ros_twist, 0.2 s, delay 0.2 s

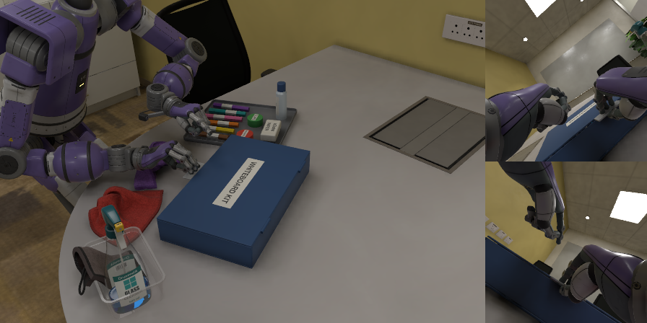R 454 -141 79, 87 0 -48, 48 0 87, 2, tips 13 36 123, 21 52 125, 4 54 124, -12 51 120. L 450 -50 115, 65 -30 -69, -63 28 -72, 0, tips 32 -78 94, 29 -110 121, 6 -40 64, -10 -38 59. Base. Camera 966 -1146 847, -28 78 -56, 95 32 -4

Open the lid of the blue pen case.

right_twist: {linear: {x: 0.000, y: 0.000, z: 0.000}, angular: {x: 0.00, y: 0.00, z: 0.00}}
right_gripper: {position: 0.000}
right_thumb: {thumb_x: 0.000, thumb_y: 0.000, thumb_z: 0.000}
right_index: {index_x: 0.000, index_y: -0.003, index_z: -0.006}
right_middle: {middle_x: 0.000, middle_y: 0.000, middle_z: 0.000}
right_ring: {ring_x: 0.000, ring_y: 0.000, ring_z: 0.000}
left_twist: {linear: {x: 0.002, y: -0.003, z: 0.002}, angular: {x: -0.01, y: -0.02, z: 0.00}}
left_gripper: {position: 0.000}
left_thumb: {thumb_x: 0.000, thumb_y: 0.000, thumb_z: 0.000}
left_index: {index_x: 0.000, index_y: 0.000, index_z: 0.000}
left_middle: {middle_x: 0.000, middle_y: 0.000, middle_z: 0.000}
left_ring: {ring_x: 0.000, ring_y: 0.000, ring_z: 0.000}
cmd_vel: {linear: {x: 0.000, y: 0.000}, angular: {z: 0.00}}
